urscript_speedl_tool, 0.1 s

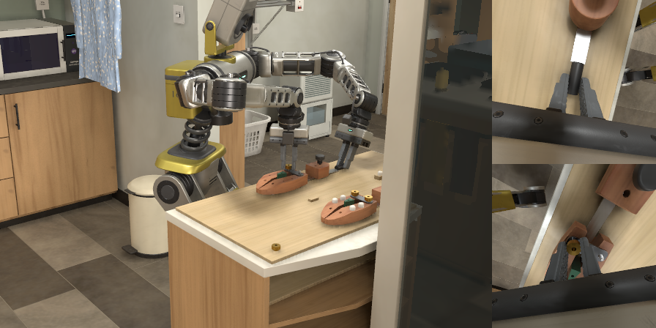R 131 649 1846, 0 100 0, 98 0 -18, 20. L 314 687 1966, -33 91 -27, -64 0 77, 17. Base. Camera 712, 0 33 94, 100 -1 0

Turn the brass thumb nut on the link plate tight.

speedl(in_tool([0.006, 0.000, 0.002, 0.00, 0.00, 2.07]), a=5) # right
rq_move(254) # right
speedl(in_tool([0.000, 0.000, 0.000, 0.00, 0.00, 0.00]), a=5) # left
rq_move(228) # left
set_base([0.000, 0.000, 0.00])
